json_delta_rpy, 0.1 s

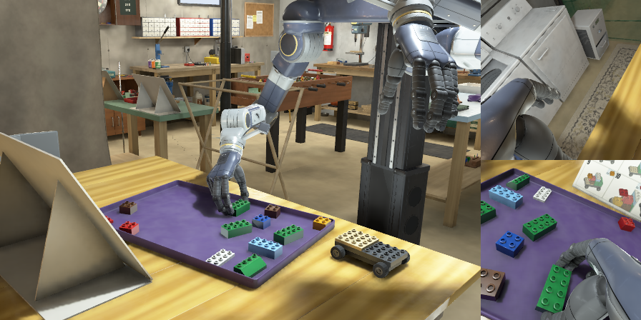R 390 -73 991, -11 32 -94, 93 37 2, 62, tips 15 7 124, 24 84 125, 7 84 125, -10 40 66, -22 39 60. L 406 401 1299, 15 -7 -99, -39 -92 1, 96, tips 15 12 123, 21 -106 124, 4 -106 125, -13 -107 122, -28 -104 102. Base. Camera 1008 854 1426, -54 -80 -27, -83 56 1

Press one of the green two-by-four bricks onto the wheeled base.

{"right": {"grip": 0.46, "thumb": {"thumb_x": 0.1, "thumb_y": 6.5, "thumb_z": -1.5}, "index": {"index_x": -0.5, "index_y": -3.2, "index_z": -0.5}, "middle": {"middle_x": 0.0, "middle_y": -2.9, "middle_z": -0.6}, "ring": {"ring_x": 0.0, "ring_y": 0.0, "ring_z": -1.0}, "little": {"little_x": 0.0, "little_y": 0.0, "little_z": -1.0}}}
